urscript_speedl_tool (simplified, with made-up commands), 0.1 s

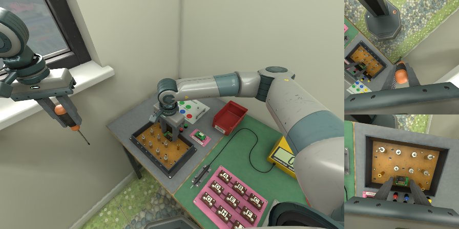R -12 596 395, 1 100 0, -73 0 69, 60. L -311 370 294, 0 100 0, -98 0 -21, 29. Base. Head -12 49. Camera 628, 0 75 66, 100 0 0

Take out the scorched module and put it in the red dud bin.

right: speedl(in_tool([0.000, 0.000, 0.000, 0.00, 0.00, 0.00]), a=5)
right: rq_move(136)
left: speedl(in_tool([0.000, 0.000, 0.000, 0.00, 0.00, 0.00]), a=5)
left: rq_move(255)
set_base([0.000, 0.000, 0.00])
set_head([0.00, 0.00])
